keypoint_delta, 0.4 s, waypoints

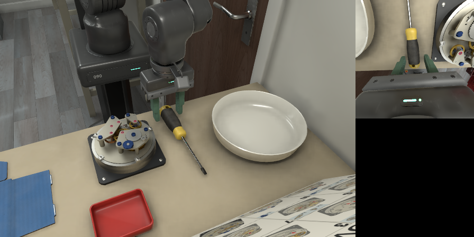R -21 453 502, 0 100 0, -90 0 -44, 50. Camera 485, 0 69 73, 100 -1 0

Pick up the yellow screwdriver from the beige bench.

R500525501500501499500501499
